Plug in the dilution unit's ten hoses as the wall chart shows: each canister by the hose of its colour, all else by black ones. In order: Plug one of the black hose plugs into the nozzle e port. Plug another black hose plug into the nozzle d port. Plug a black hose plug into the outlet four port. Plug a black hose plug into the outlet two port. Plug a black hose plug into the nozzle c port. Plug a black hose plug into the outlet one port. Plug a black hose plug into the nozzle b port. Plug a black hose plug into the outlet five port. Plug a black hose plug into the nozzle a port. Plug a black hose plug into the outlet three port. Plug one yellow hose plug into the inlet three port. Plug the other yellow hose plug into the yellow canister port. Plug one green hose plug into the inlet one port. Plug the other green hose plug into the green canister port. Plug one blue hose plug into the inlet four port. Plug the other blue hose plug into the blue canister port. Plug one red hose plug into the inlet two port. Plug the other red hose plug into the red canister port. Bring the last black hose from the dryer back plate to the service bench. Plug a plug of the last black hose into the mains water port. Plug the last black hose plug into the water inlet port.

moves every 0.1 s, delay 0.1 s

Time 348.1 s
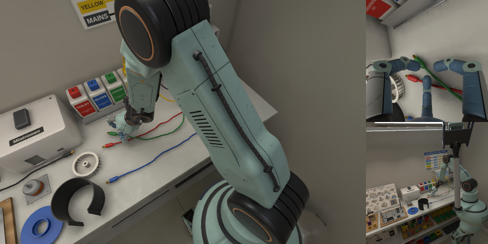C558 R432663345442580517577560480027t500478632i518511633m482511632e493533314 E468558

R506500499499511501500
hold
hold
hold
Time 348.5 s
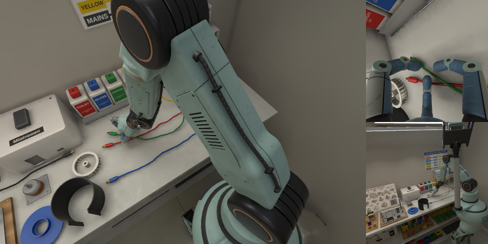C558 R434663345443579524573561469027t500478632i518511633m482511632e493532312 E468558

R499500500501489500500
R498500498501481501500
R497501494500486501500
R495501489499493500500
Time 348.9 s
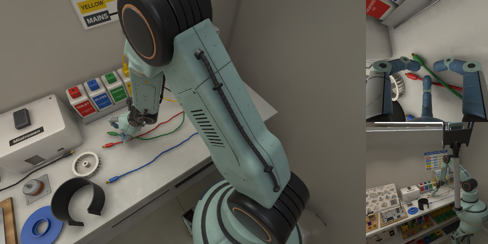C558 R433663344440578515576562483027t500478632i518511633m482511632e494533314 E468558

R495500492
R498500497500500500500
hold
hold
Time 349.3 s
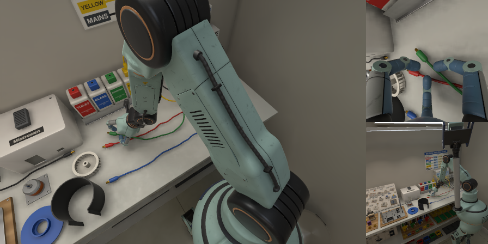C558 R432664341439579512577562485027t500478632i518511633m482511632e493533314 E468558

R497500499504490498500
R493500497509481495500
R492499496511478495500
R492499495511476495500
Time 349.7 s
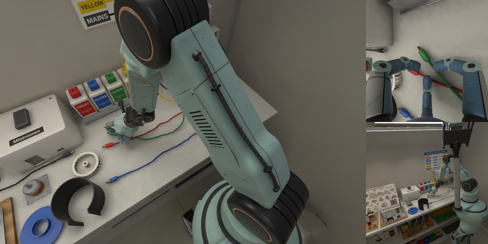C558 R429663340441581507581558510027t500478632i518511633m482511632e493533313 E468558

R492499496510477495500
R492500496510477495500
R493500496510477495500
R492499496511477494500
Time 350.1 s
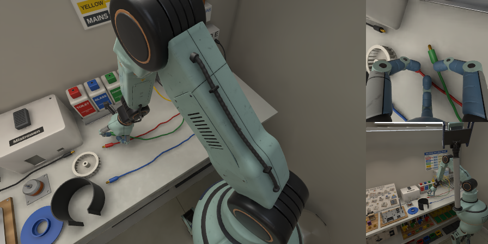C558 R427663338446584501576549542027t500478632i518511633m482511632e492533313 E468558

R492499496510478495500
R492499496510478495500
R492500495510477495500
R492501495510477495500
